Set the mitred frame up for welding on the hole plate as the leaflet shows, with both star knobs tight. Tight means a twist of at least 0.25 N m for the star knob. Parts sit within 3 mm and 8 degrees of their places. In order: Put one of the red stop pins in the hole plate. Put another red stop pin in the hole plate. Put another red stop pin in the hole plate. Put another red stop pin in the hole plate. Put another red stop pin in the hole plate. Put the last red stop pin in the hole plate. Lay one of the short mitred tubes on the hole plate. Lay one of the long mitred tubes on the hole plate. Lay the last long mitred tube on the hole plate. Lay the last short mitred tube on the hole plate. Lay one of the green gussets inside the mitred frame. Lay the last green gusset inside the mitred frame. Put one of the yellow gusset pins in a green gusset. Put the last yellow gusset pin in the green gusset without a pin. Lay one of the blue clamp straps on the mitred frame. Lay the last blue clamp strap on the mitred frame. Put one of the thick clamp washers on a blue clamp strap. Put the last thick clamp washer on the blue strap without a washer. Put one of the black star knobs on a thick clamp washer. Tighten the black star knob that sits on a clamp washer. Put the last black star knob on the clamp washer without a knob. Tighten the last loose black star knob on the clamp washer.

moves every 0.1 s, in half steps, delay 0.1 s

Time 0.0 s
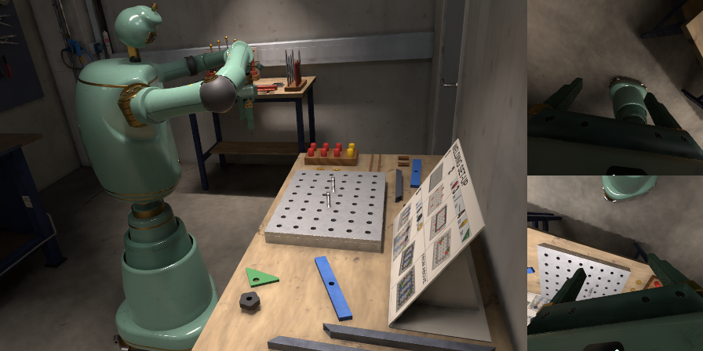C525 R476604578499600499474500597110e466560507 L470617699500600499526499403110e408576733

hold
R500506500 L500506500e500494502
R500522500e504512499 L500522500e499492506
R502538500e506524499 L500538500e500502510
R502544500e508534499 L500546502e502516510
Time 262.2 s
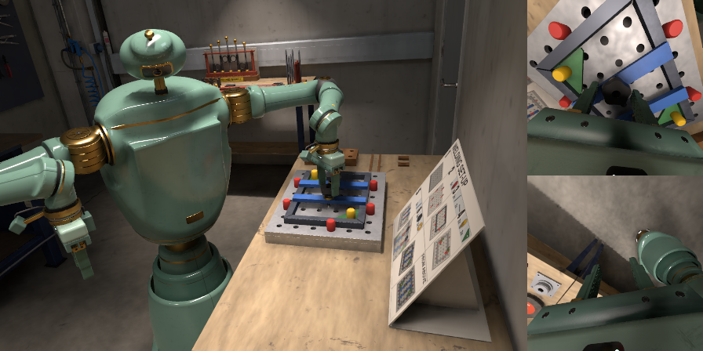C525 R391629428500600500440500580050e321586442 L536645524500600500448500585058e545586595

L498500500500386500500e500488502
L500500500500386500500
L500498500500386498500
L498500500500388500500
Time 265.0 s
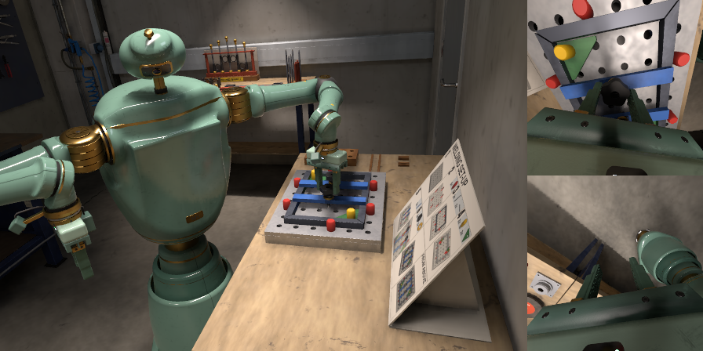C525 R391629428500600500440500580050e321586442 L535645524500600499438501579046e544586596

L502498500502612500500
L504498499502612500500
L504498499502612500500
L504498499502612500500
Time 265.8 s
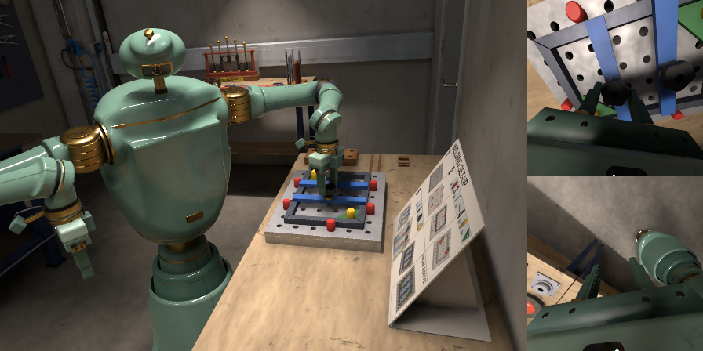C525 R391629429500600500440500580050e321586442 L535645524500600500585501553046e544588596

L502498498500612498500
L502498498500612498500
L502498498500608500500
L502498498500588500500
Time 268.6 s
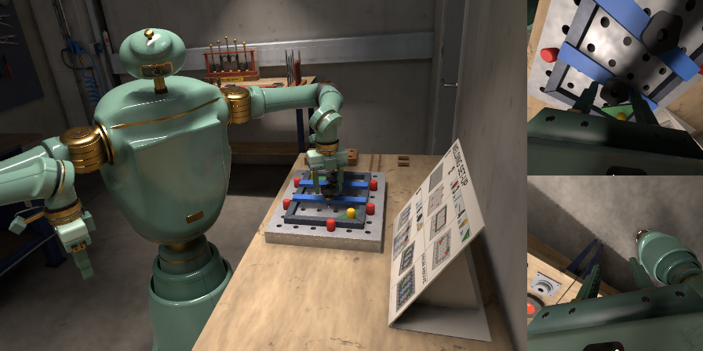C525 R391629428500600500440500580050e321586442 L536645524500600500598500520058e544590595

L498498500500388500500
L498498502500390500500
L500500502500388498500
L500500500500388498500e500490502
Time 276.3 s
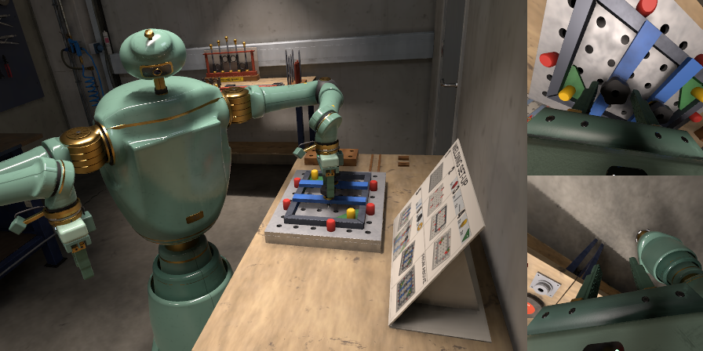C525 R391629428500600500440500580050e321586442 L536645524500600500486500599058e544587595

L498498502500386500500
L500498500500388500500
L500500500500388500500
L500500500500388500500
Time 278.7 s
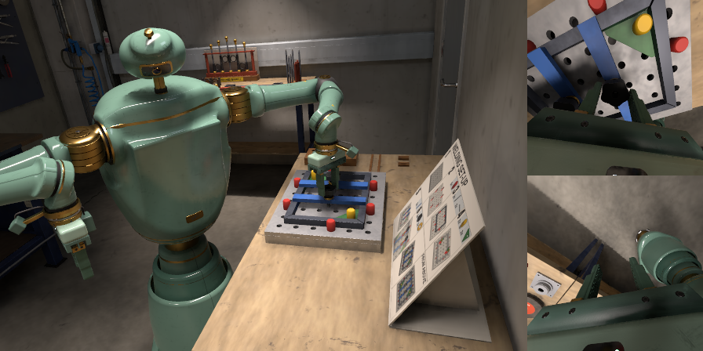C525 R391629428500600500440500580050e321585442 L536645524500600500415500448047e544585595

L500498502500612500500
L500498502500612500500
L500498502500612500500
L502498502500614500500
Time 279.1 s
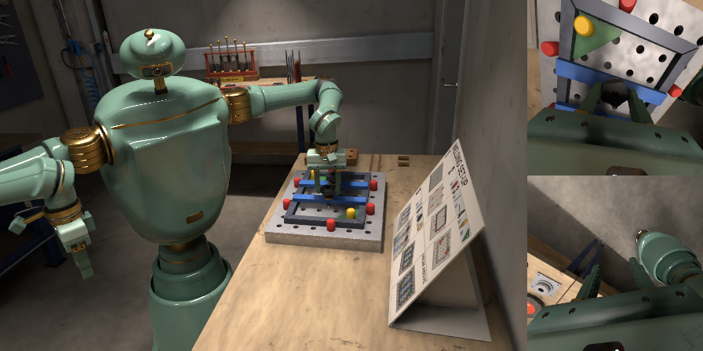C525 R391629428500600500440500580050e321586442 L535646524500600500408501538047e544586595

L502498502502614502500
L502498502502612500500
L502498502502612500500
L502498502502614500500e500498500
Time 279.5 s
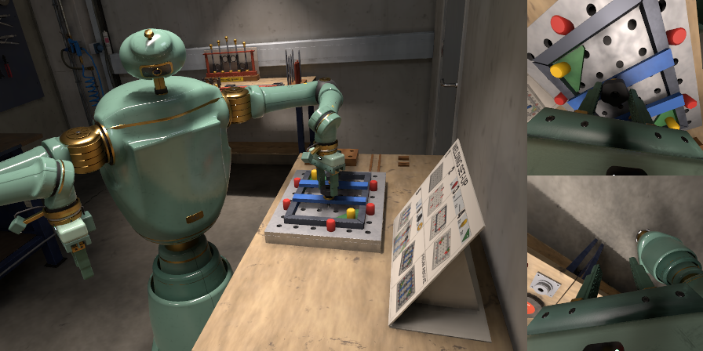C525 R391629428500600500440500580050e321586442 L535646524500600499467501594047e544588596

L502498502502614500500
L502498502502612500500
L502498502502612500500
L502498500502612500500
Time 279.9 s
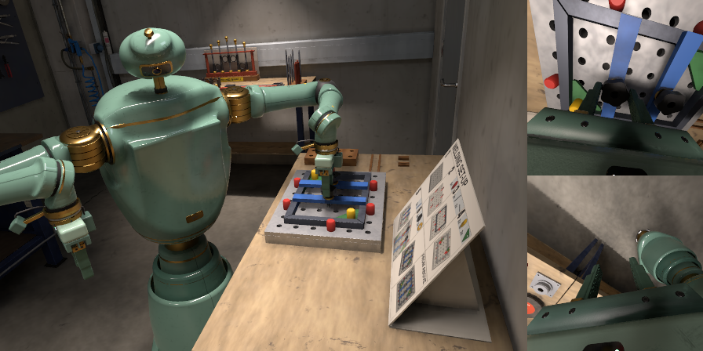C525 R391629429500600500440500580050e321586442 L535646524500600499540501592047e544588596

L502498500502612500500
L502498500502612500500
L502498500502614500500
L502498500500614500500
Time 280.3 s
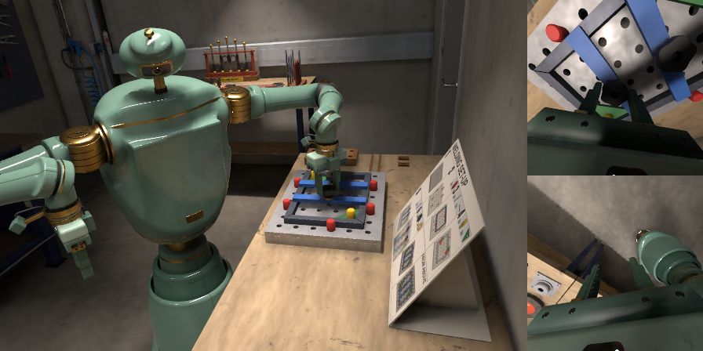C525 R392629429500600500440500580050e321586442 L535646524500600500598500522047e544590596

L502498500500612500500e501498496
L502498498500596500500
L500498498500574500500
L500498498500544500500
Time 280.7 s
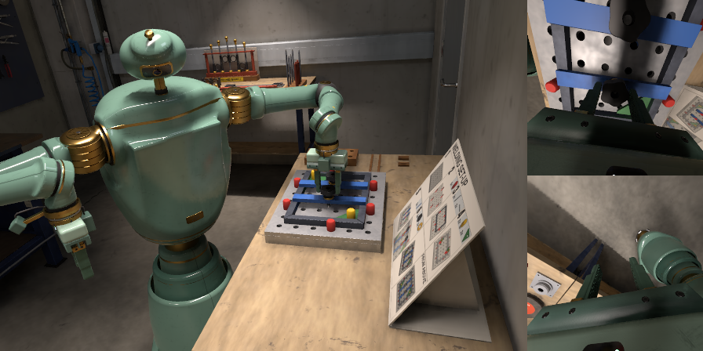C525 R392629429500600500440500580050e321586442 L536646524500600500588500453047e544591596

L500498500500516500500
hold
hold
L500498498500500500514
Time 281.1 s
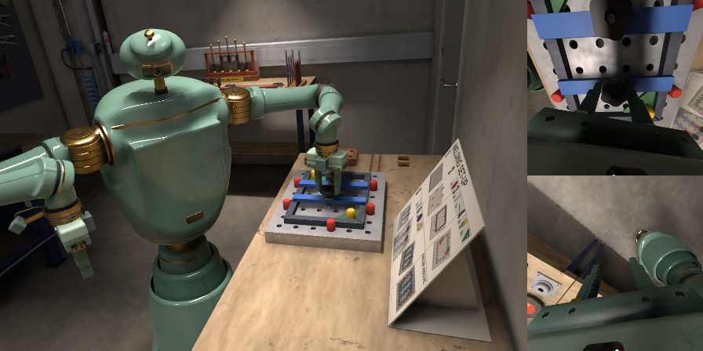C525 R391629428500600500440500580050e321586442 L536646524500600500585500447047e544591596

L500498498500500500511
hold
hold
hold
L500500502500468500500
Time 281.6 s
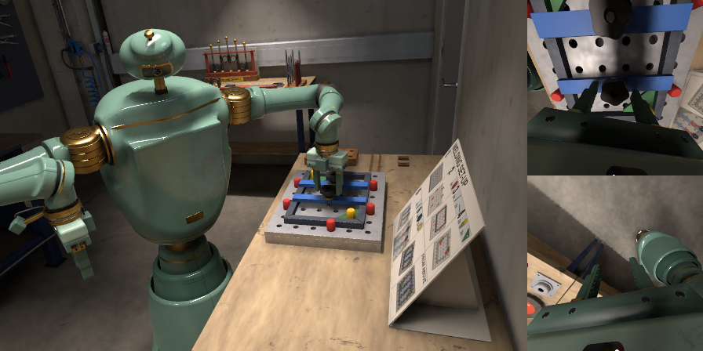C525 R391629428500600500440500580050e321586442 L536646524500600500584500446058e544591595

L500500502500424500500
L500500500500398498500
L498498500500392498500
L498498500500390500500
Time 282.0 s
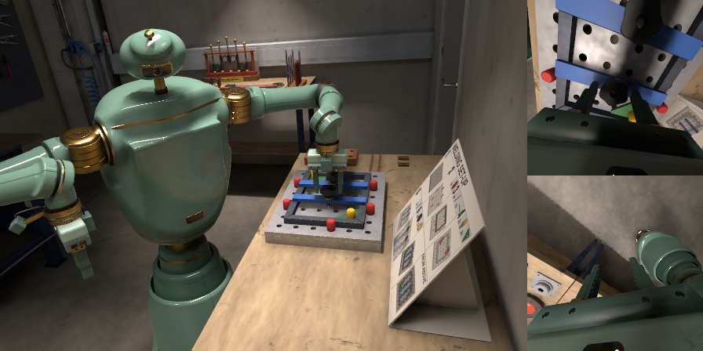C525 R392629428500600500440500580050e321586442 L536646524500600500600500501058e544590595

L500500502500390500500
L500500502500390498500
L500498500500390498500
L498498500500390500500
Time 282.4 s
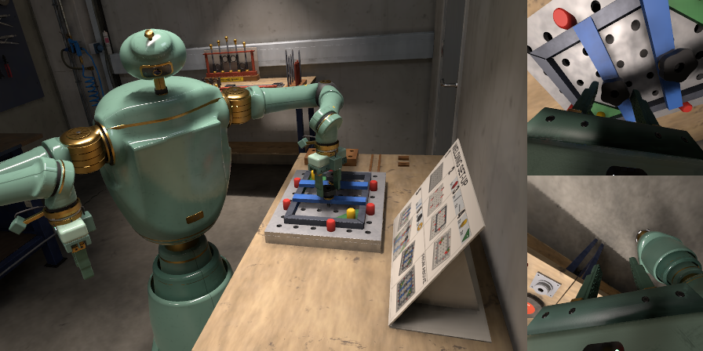C525 R392629428500600500440500580050e321586442 L536646524500600500568500573058e544589595

L498500500500390500500
L500500502500390500500e500488500
L500498500500390498500
L500498500500390498500
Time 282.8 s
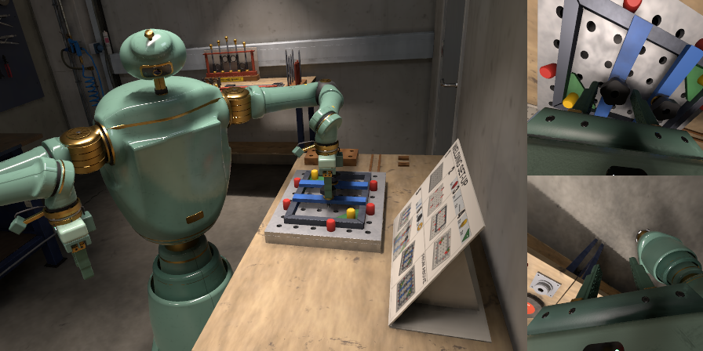C525 R392629428500600500440500580050e321586442 L536646524500600500492500600058e544587595

L498500500500392500500
L500500502500390500500
L500498502500390500500
L500498500500392500500
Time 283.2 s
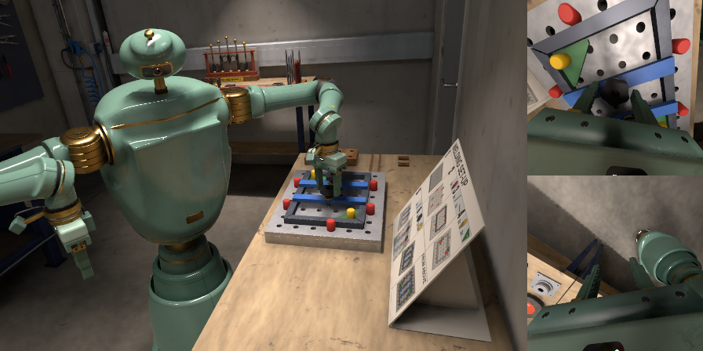C525 R392629428500600500440500580050e321586442 L536646524500600500422500562058e544587595

L500500500500390500500
L498500500500390498500
L498498502500390498500
L500498502500390500500e500488500
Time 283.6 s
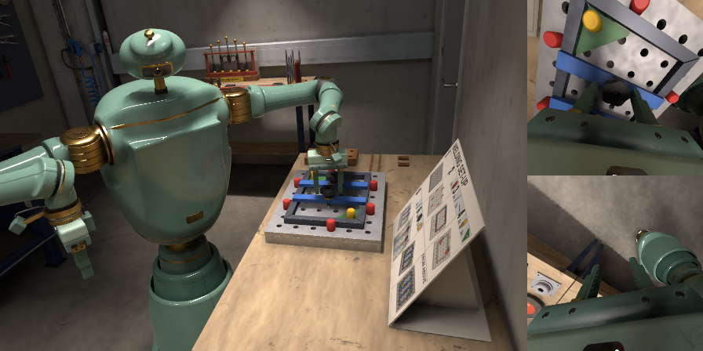C525 R392629428500600500440500580050e321586442 L536646524500600500400500496058e545586595

L500500500500390500500
L500500500500390500500
L500500500500392500500
L500498500500390498500
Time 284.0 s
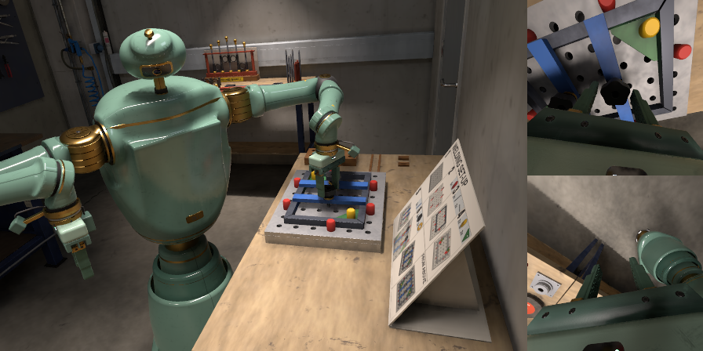C525 R391629428500600500440500580050e321586442 L536646524500600500435500424058e545584595

L498498500500392498500
L498498500498408498500
L500500502498430500480
L500500502500458500500
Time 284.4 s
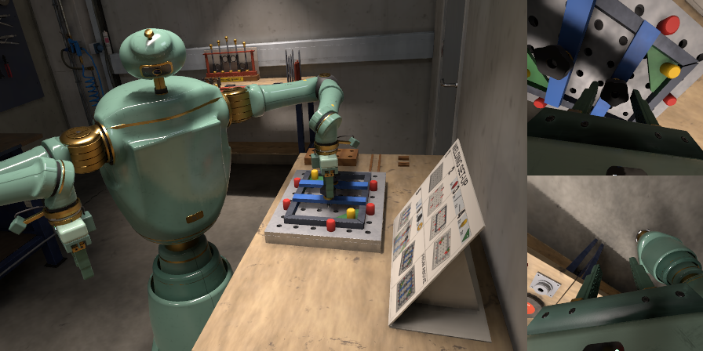C525 R391629428500600500440500580050e321586442 L536646524500600500512500401057e545584595

L500498502500484500500
hold
L500498500500502500500
L500500500500534500500
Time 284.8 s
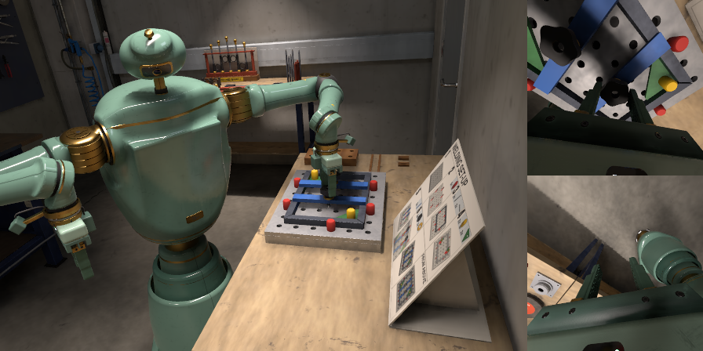C525 R391629428500600500440500580050e321586442 L536646524500600500525500403046e544584595

L500500500500578500500
L500500502500604500500
L500500502500610500500e500498498
L500500502500612500500
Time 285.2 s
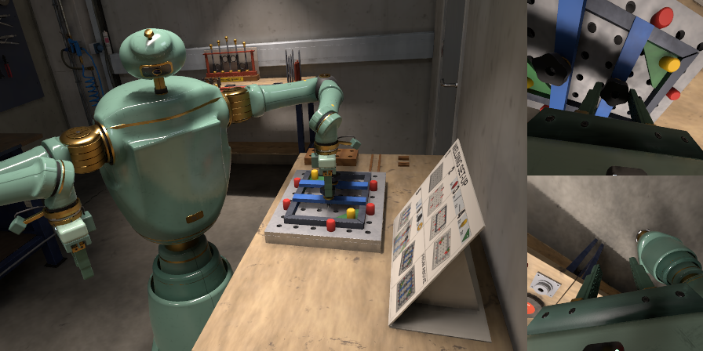C525 R391629428500600500440500580050e321586442 L536646524500600500477500403046e544585595

L500500502500612500500
L500500502502610500500
L500500502502612500500
L500500502502614500500
